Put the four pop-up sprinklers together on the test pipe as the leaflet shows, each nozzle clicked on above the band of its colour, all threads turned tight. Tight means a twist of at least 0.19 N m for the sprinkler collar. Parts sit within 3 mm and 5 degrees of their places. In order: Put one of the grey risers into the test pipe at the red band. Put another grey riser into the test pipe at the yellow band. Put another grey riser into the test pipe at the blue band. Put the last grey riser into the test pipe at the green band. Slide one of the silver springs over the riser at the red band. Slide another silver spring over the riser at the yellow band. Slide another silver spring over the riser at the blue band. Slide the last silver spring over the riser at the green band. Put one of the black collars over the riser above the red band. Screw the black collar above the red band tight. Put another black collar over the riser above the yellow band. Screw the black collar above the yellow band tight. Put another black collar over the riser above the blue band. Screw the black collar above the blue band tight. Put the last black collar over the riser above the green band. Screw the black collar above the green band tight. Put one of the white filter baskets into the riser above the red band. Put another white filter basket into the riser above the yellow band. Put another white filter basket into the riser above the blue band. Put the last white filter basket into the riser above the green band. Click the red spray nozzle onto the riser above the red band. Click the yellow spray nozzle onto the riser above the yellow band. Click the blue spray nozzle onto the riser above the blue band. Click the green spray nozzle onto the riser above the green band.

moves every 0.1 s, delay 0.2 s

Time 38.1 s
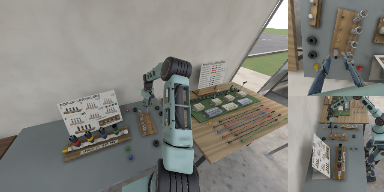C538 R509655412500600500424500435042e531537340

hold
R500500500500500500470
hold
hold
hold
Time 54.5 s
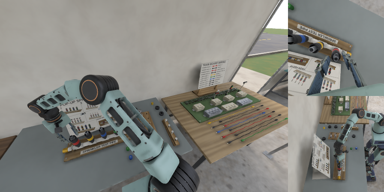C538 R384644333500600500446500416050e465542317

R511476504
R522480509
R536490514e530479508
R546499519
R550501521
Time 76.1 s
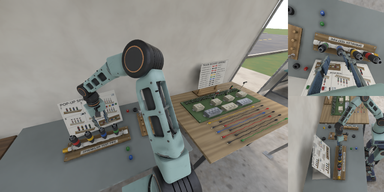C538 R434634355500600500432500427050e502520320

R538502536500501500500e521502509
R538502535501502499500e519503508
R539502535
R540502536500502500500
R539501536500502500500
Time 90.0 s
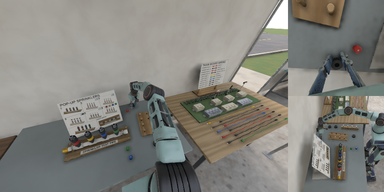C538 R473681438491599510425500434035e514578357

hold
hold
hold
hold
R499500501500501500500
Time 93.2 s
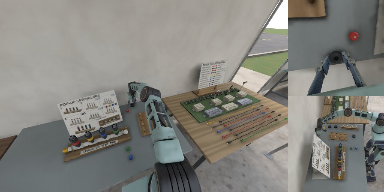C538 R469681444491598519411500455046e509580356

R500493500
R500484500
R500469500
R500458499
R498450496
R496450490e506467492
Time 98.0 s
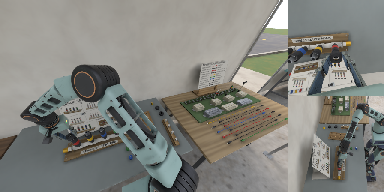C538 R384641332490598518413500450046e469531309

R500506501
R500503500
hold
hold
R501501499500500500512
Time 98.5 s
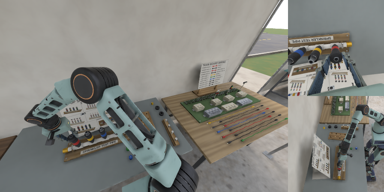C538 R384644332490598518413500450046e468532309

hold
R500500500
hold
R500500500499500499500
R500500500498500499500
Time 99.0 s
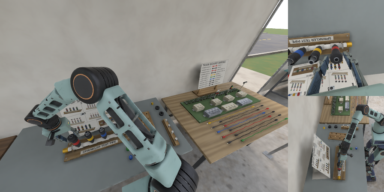C538 R384645332490598518413500450059e468532309

R499500501495500498500
R499500502492500496500
R498501503491500495500
R498501502491500495500
R499501501493500496500
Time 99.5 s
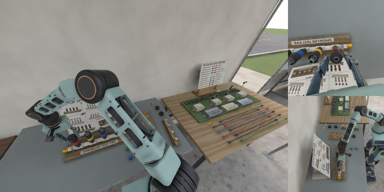C538 R384645333495600508413500450059e466538314

R500500501496500497500
R499500500498488499500
R500500500499468500500e503508511
R500500501500455500500
R500500501501450500500
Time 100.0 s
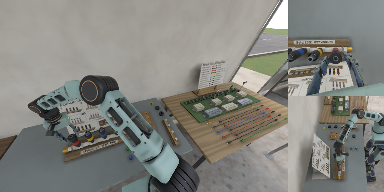C538 R384645333500600500426499432059e465543319

R500500500501450500500
R500501499501449500500
R500500500500449500500e504510512
R500500500500450500500
R500500501500450500500
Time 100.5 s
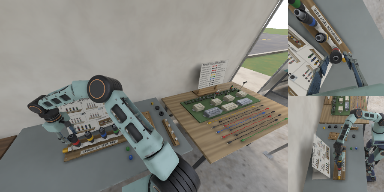C538 R384645333500600500514500401059e467548324

R500500499500450500500
R500500500501450501500
R500500500501450501500e504508509
R500500500500449500500
R500500501500450500500
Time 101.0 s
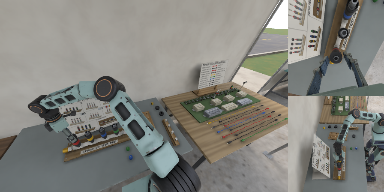C538 R384645333500600500589500454059e469552329

R500501500501451500500
R500500499501451500500e502510507
R500500499500450500500
R500500501500450500500
R500500500500450500500
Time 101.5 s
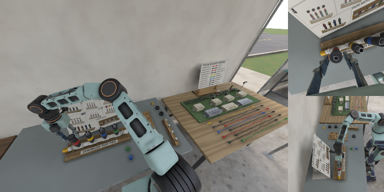C538 R384645333500600500589500546059e470557333

R500500500500449500500
R500500500500462500500e502508505
R500500500500482501500
hold
R500500500500500500500
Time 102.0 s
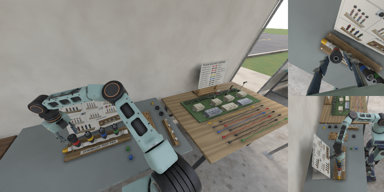C538 R384645333500600500535500594059e471561335

hold
hold
R500500500500500500477
hold
hold
hold
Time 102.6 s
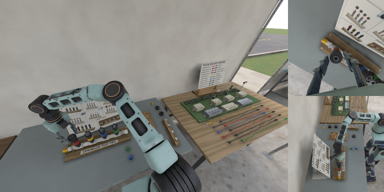C538 R384645333500600500534500594056e471561335

hold
hold
hold
R500501499
R500502499500512500500
R500502499500534500500
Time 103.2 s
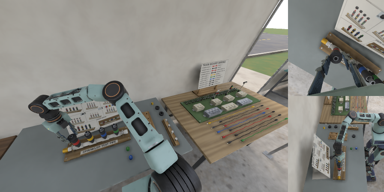C538 R384645333500600500534500594047e471561335

R500502499500549500500
R500502499499554500500e498493495
R500502499499555500500
R500502499499554500500
R500502499499554500500e498493495
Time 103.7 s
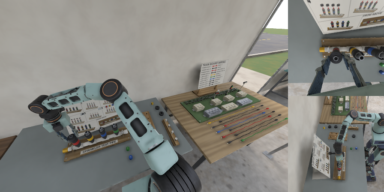C538 R384645333500600500593500536047e470556332

R500502499499554500500
R500502499499554500500
R500502499499554500500
R500502499499554500500e497493493
R500502499499554499500
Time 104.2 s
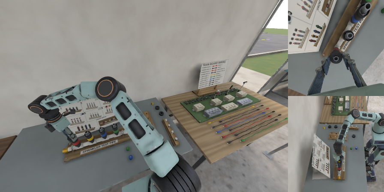C538 R384645333500600500580500439047e468551328

R500502499499554499500
R500502499499553500500
R500502499499554500500e496494493
R500502499498554500500
R500502499498554500500
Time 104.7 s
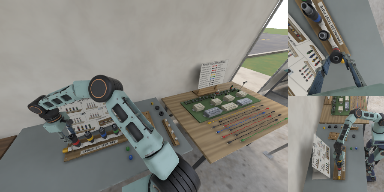C538 R384645333500600501489501401047e467546323

R500502499498554500500
R500502499499554500500
R500502499499554500500
R500502499499554500500e497497492
R500502500499553500500
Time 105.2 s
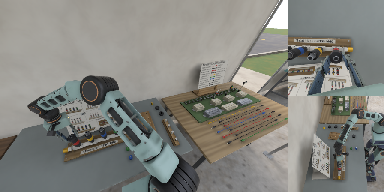C538 R384645333500600501409501459047e464542316

R500502500499553500500
R500502499499554500500
R500502499499553500500
R500502499500553500500
R500502499500554500500
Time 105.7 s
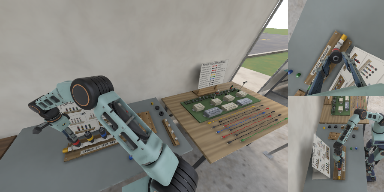C538 R384645333500600500412500547047e462541312

R500502500499554500500e495498490
R500502500499553499500
R500503500499553499500
R500502500499547499500e490499482
R500503500499534499500e485501473
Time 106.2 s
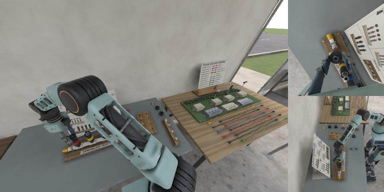C538 R384645333500600500505500600047e459538303

R500504500499526499500e480506463
R501504500499523500500e477511456
R501504500500522500500e476517453
R500503500500515499500e481517465
R499502500501506499500
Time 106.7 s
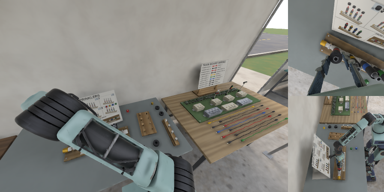C538 R384645333499600499555501583047e449542283

hold
hold
R499502500501499500512
hold
R500502500
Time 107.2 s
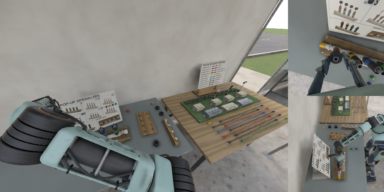C538 R384646333499600500560501580048e447544279

hold
R500500501500493500500
R500500501500473500500
R500499500501454500500
R500499499501447500500
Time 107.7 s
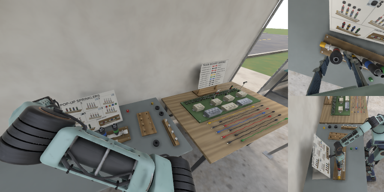C538 R384646333500600500544500590059e447543281

R500500500501446500500
R500500500500447500500
R500500500500447500500
R500500500500446501500
R500500500500446501500
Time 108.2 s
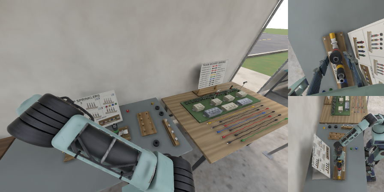C538 R384646333500600500447500585059e450541287

R501500500501447500500
R500500500501446500500
R500500500500447500500
R500500500500446500500
R500500500500446501500
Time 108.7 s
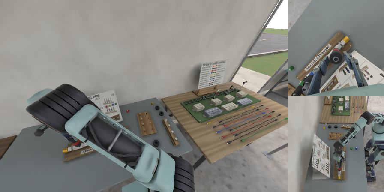C538 R384646333500600500400500498059e454539294

R500500500500447501500
R500500500501447500500
R500500500501446500500
R500500499500446500500e504501509
R501500500500446500500
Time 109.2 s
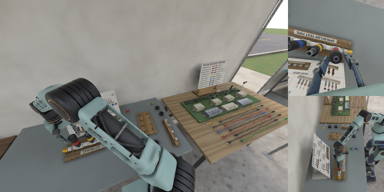C538 R384646333500600500450500413059e457538301

R500500500501447500500
R500500500501446500500
R500500500500446500500
R500500500500446500500
R500500500500446501500
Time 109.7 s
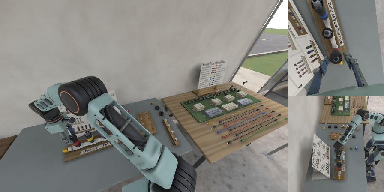C538 R384646333500600500548500412059e460539307

R500500499500447501500
R500500500501447500500
R500500500501447500500
R500500500500447500500
R500500500500447500500
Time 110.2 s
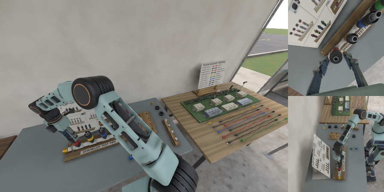C538 R384646333500600500600500496059e463541314

R500500500500446500500
R500501500500447501500
R500500500500447501500
R501500500501454500500
R500500500501473500500
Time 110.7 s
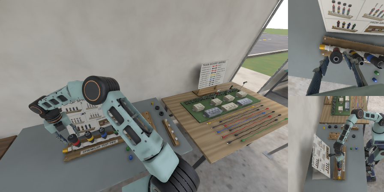C538 R384646333500600500556500583059e465545320

hold
hold
R500500500499500500477
hold
R500500500500501500500
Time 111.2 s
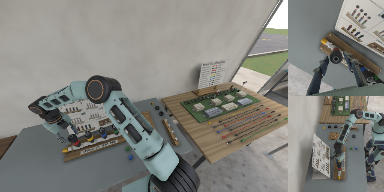C538 R384646333500600500534500594057e466546322

hold
hold
R500500499500516500500
R500500499500538500500
R500501499500551500500
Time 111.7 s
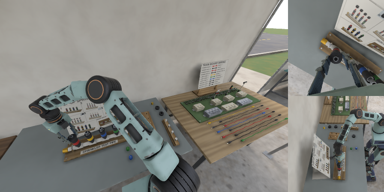C538 R384646333500600500543500590046e466546321

R500501500499554500500
R500501500499554500500
R500501500499553500500
R500501500499554500500
R500501500499554500500
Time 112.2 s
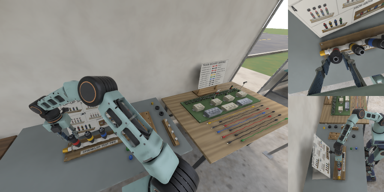C538 R384646333500600500599500512046e463542315

R500501500500553500500
R500501500500553499500
R500501500499554499500
R500501500499553500500
R500501500499553499500
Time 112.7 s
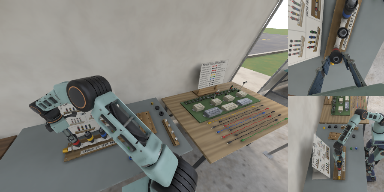C538 R384646333500600500561500421046e461539308

R500501500499555499500
R500501500499554499500
R500501500499553499500
R500501500499553499500
R500501500499554500500
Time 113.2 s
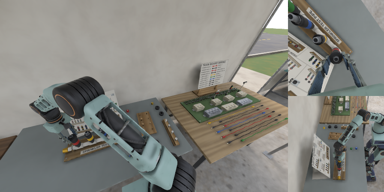C538 R384646333500600501465501406046e457538301

R500501500499554500500
R500501500499553500500
R500501500499554500500
R500501500499553501500
R500501500499554501500
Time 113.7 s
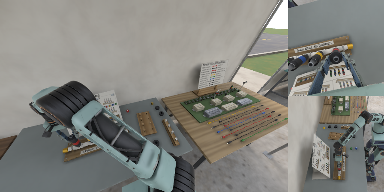C538 R384646333501600500402501482046e454539295

R500501500500553500500
R499501500500554500500
R500501500500554500500
R500501500499554500500
R499501500499553500500
